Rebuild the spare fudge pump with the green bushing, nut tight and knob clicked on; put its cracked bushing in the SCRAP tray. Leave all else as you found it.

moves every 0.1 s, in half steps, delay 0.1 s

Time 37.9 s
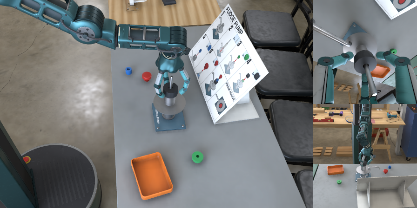C550 R516710444503597477516477404066t500459653i536521652m464521652e452638440

R502500499500616500500
R502500499500616500500
R502500499499616498500
R502500499499614498500
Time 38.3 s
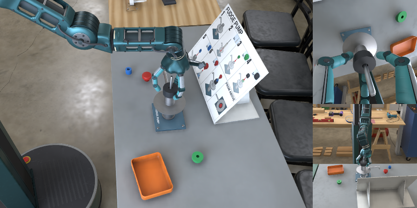C550 R516710443486597483439477424066t500459653i536521652m464521652e448644440

R500500500500596500500
R502500499502574499500
R500500500499542498500
hold
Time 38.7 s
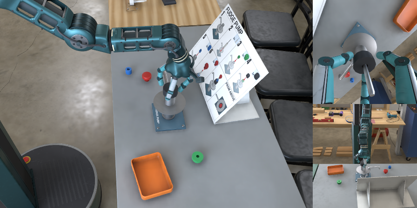C550 R516710443479598495406478475066t500459653i536521652m464521652e446646441

R498500501500502500500
R500500500
hold
Rt500503500i498499500m502499500
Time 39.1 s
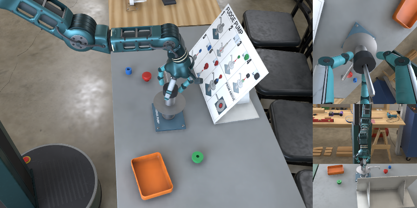C550 R516710443479598495405478478066t500459653i536521652m464521652e445647441

Rt500505500i493496500m507496500
Rt500505500i495497500m508495500
R500500500500498500500t500502500i496498500m504498500
Rt500500499i496498500m503498500
Rt500513496i486492495m514492495
